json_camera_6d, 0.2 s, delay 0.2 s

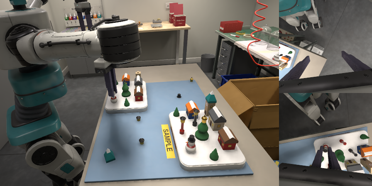R -118 -4 782, 7 86 50, 33 -50 80, 19. L -311 -359 1057, 6 86 51, -55 -39 74, 128. Base. Camera 473, -6 -86 -51
{"right": {"position": [-0.118, -0.004, 0.782], "rotation": [-0.942, -0.113, 0.315, 0.328, -0.496, 0.804], "gripper": 0.019}, "left": {"position": [-0.311, -0.359, 1.057], "rotation": [-0.833, 0.327, -0.447, -0.550, -0.394, 0.736], "gripper": 0.128}, "base": [0.000, 0.000, 0.000]}

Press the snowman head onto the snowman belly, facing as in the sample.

{"right": {"position": [-0.118, 0.007, 0.789], "rotation": [-0.943, -0.112, 0.313, 0.326, -0.495, 0.805], "gripper": 0.000}, "left": {"position": [-0.311, -0.359, 1.057], "rotation": [-0.833, 0.327, -0.447, -0.550, -0.394, 0.736], "gripper": 0.128}, "base": [0.000, 0.000, 0.000]}
